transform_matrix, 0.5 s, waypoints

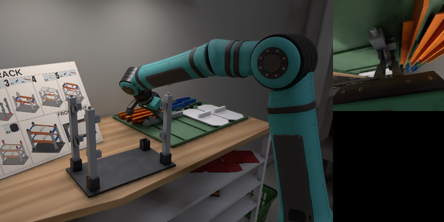R 651 -388 29, -26 -59 -77, 92 -40 0, 16. Camera 220 653 446, 34 -88 -33, -93 -38 4
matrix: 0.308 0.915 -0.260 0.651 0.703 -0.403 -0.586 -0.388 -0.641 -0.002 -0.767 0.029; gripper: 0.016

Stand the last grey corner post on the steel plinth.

matrix: -0.048 0.959 -0.280 0.644 0.792 -0.134 -0.595 -0.353 -0.608 -0.250 -0.753 0.105; gripper: 0.000
